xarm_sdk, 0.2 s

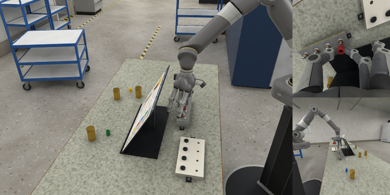R 523 -291 132, 0 0 -100, 91 42 0, 16, tips 0 -21 175, 30 98 175, 0 18 178, -30 94 176. Base. Camera 1185 576 854, -39 -75 -54, -88 47 -2
arm.set_servo_cartesian([523.1, -291.2, 131.9, 179.8, 0.0, 114.7])
arm.set_gripper_position(89)
arm.move_thumb(0.0, -21.3, 175.3)
arm.move_index(30.3, 98.1, 175.5)
arm.move_middle(0.0, 17.9, 177.9)
arm.move_ring(-30.3, 94.3, 175.9)
base.move(0.0, 0.0, 0.0)

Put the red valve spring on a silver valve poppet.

arm.set_servo_cartesian([522.9, -291.8, 129.8, 179.7, 0.1, 114.8])
arm.set_gripper_position(6)
arm.move_thumb(0.0, -14.4, 172.8)
arm.move_index(30.3, 98.0, 175.5)
arm.move_middle(0.0, 6.0, 173.8)
arm.move_ring(-30.3, 94.4, 175.8)
base.move(-0.1, 0.0, 0.0)
